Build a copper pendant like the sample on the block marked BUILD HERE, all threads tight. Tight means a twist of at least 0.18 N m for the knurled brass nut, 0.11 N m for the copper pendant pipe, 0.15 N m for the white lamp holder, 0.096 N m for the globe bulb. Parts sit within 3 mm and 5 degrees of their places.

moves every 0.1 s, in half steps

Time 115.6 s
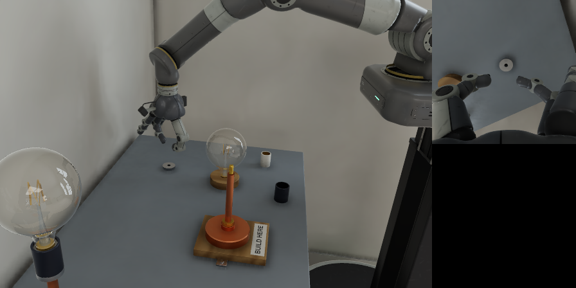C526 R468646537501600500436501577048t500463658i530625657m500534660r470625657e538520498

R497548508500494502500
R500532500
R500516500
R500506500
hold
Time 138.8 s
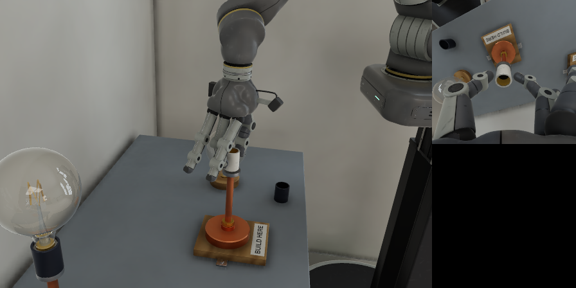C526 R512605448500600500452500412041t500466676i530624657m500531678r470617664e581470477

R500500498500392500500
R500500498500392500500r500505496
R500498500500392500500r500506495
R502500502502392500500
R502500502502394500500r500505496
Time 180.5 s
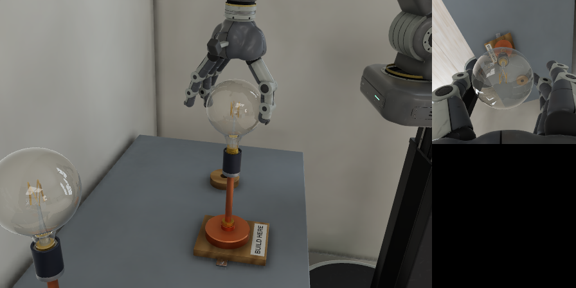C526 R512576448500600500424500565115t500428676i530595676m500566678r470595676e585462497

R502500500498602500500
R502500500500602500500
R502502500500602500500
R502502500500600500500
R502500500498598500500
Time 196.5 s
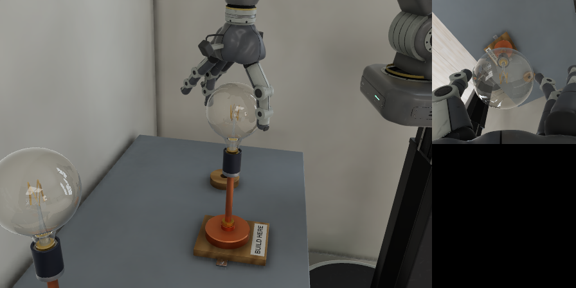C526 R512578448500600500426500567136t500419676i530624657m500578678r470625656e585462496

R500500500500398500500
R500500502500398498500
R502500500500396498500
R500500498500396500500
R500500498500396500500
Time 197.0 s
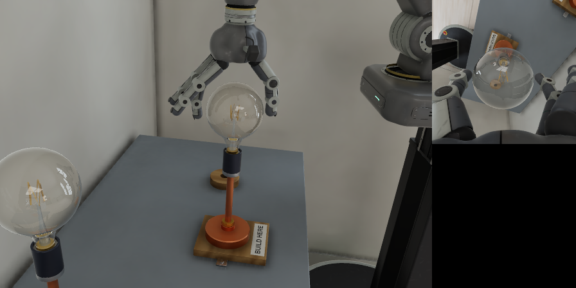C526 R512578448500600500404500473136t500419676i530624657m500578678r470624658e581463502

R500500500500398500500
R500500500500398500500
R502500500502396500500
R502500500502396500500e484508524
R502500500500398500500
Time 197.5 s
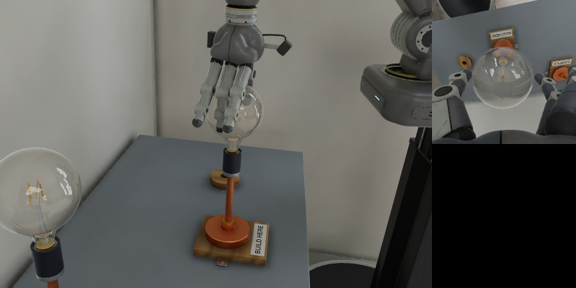C526 R512578447500600500471500404136t500419676i530624657m500578678r470624658e578465507

R500500500500398500500
R502500500500396500500
R502500500500396500500t500504500m500497500
R502500502502398500500t500505500m500495500
R502500502502402500500t500505500m500495500e482516524
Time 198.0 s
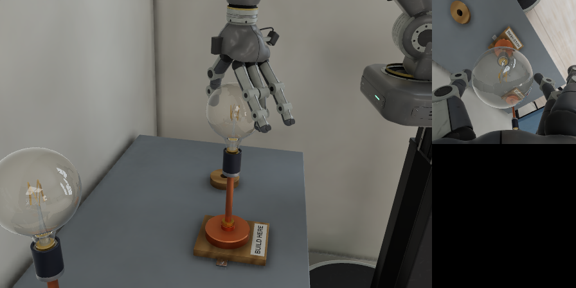C526 R513578448500600500565500424130t500422676i530624657m500575678r470624658e574468513

R500500500500428500500m500495500
R500500500500462498500t500502500m500495500
R500500500500486500500t500502500m500495500
Rt500503500m500495500
R500498500500506500500t500504500m500495500
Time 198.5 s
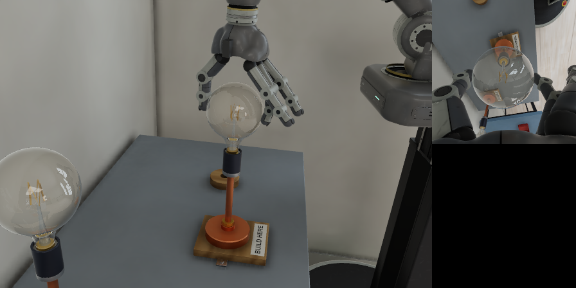C526 R513578448500600500588500453119t500426676i530624657m500568678r470624658e572469516

R500498500500518500500t500499500m500499500
R500500500500552500500t500502501i500499501m500495501
R500500500500586500500t500506501i500497503m500490501r500497502
R500500498500602500500t500509501i500493506m500486501r500493506
R500500500500606500500i500492506m500488501r500490508
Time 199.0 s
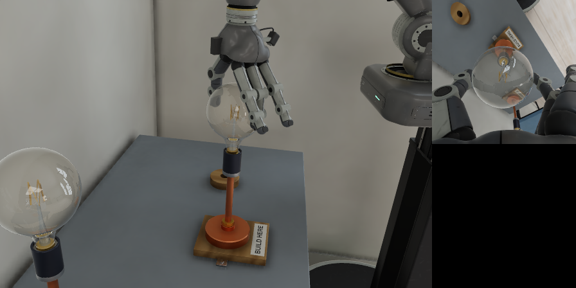C526 R512578447500600500547500412116t500426676i530621659m500566678r470618663e575467512

R500500500500604500500t500510501i500492506m500486501r500493506
R500500500498604500500i500492506r500494504
R500500500498604500500i500492505
R500500500500604500500i500492505r500496503
R500500500500604500500i500492505r500494503e511494483
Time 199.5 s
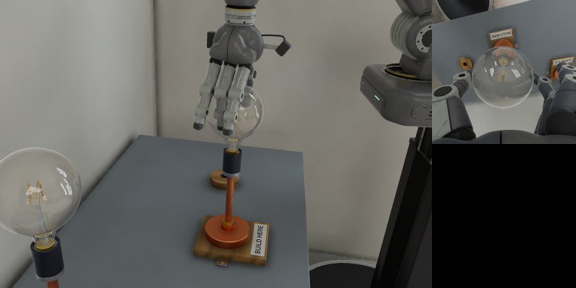C526 R512578448500600500450500413116t500427676i530609668m500566678r470609669e579465506

R500500500500604500500i500492504r500496503
R502500500498602500500i500492504
R502500500498602502500i500493504r500498501
R502500500500604502500r500502499
R500500498500604500500i500496503
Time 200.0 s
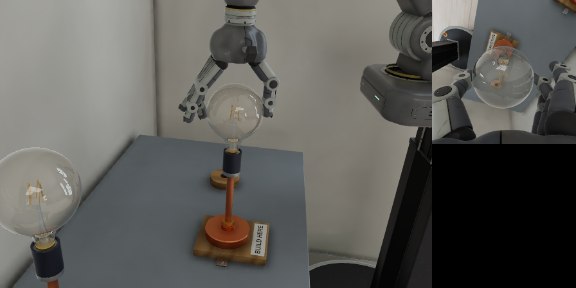C526 R512578448500600500400500496116t500427676i530598674m500566678r470602674e582463500

R500500498500604500500
R502498500500604500500
R502498498498604500500
R502498498498602500500e507496489
R502498498500600500500
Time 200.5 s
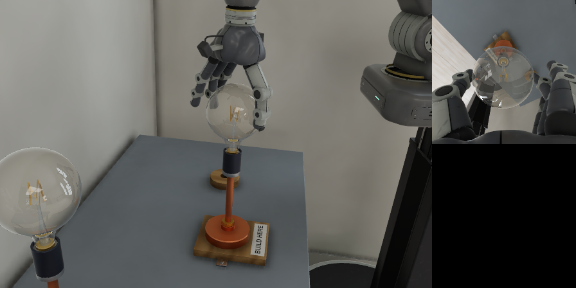C526 R512578449500600500443500582116t500428676i530596676m500566678r470606672e585462496

R500498498500600500500
R500498498498600500500
R500498500498598500500
R500498500500584500500
R500498498500566502500
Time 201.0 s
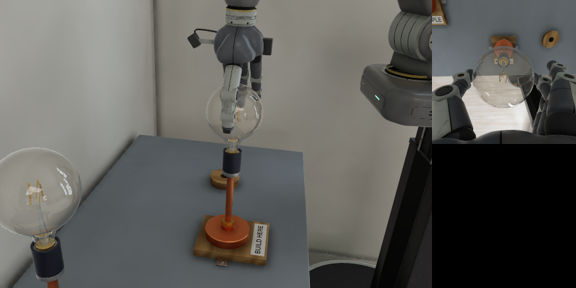C526 R513578448501600500531499595116t500428676i530595676m500567678r470606672e588461491

R500498500500554502500
R502498500498552500500
R502500500498554500500
R500498500500554500500
R500498500500550500500
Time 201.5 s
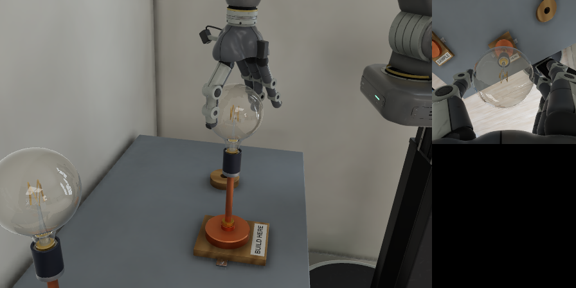C526 R513578448500600500573500568115t500429676i530595676m500566678r470606672e589461489

R500498500500548500500
R500498500500536500500
R500500500500520500500
hold
R500500500500504500500
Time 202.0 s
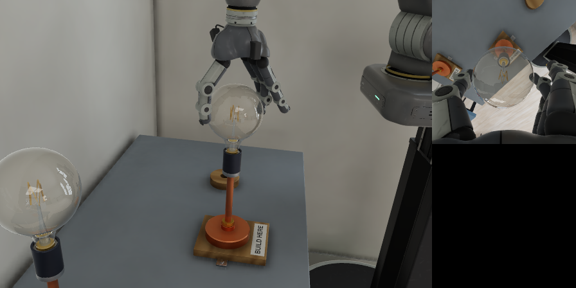C526 R513578448500600500588500547115t500428676i530595676m500566678r470606672e590461487

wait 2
Rt500505501i500499500m500490501r500501499
Rt500501500i500499500m500498500r500501500
R500498500t500499500i500501500m500501500r500501500
Rt500498500i500501500m500502500
Rt500496500m500503500
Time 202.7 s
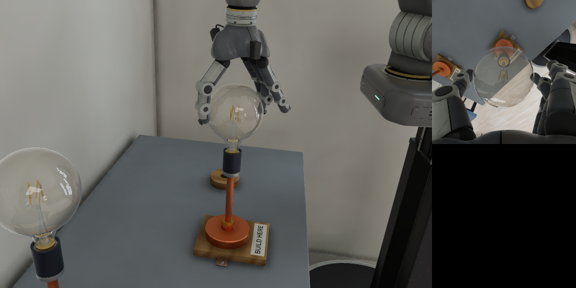C526 R513578448500600500589500546119t500426676i530596676m500569678r470606672e590461487

R500496500t500494500i500503498m500507500r500502499
R500488500t500484501i500515491m500518500r500508495
R500474502i500520487m500519500r500514489
R500450504t500490500i500516490r500511491
R499428506t500495499i500513491r500507495
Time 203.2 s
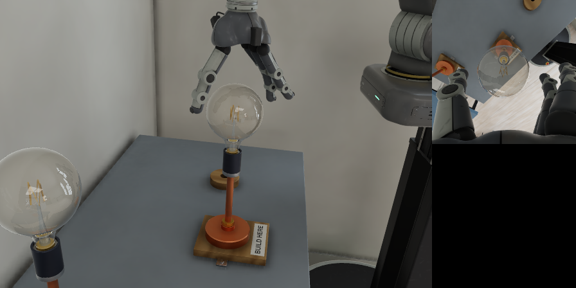C526 R513570449500600500589500546152t500410677i530615664m500590678r470614666e592460488

R495412512i500509493m500501500
R490408523i500508494r500505496
R481420536r500507494
R476438546r500506494
R474462548
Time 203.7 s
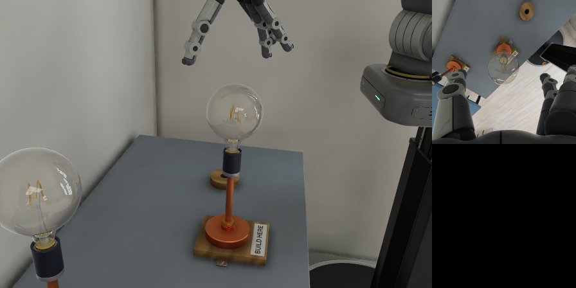C526 R508549457500600500589500546152t500407676i530625657m500591678r470622659e597457493

R478480546
R485492533
R490496521
Rr500501500
R498500502
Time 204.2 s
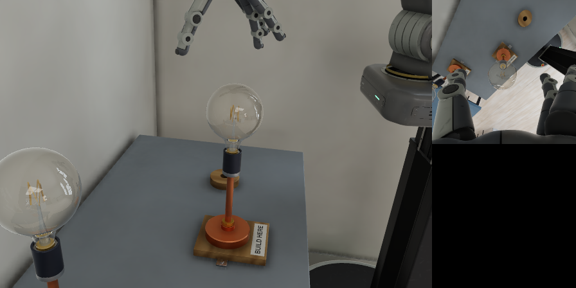C526 R505547464500600500589500546152t500407676i530625657m500590678r470625656e596457495

hold
hold
hold
hold
hold
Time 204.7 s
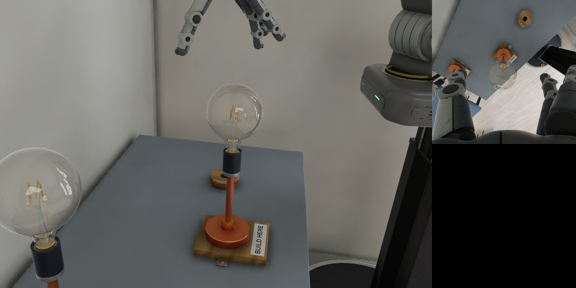C526 R505547464500600500589500546152t500407676i530625657m500590678r470625657e596457495

hold
hold
hold
hold
hold
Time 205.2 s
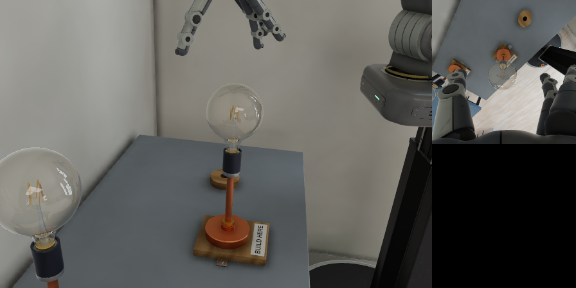C526 R505547464500600500589500546152t500407676i530625657m500590678r470625657e596457495

done
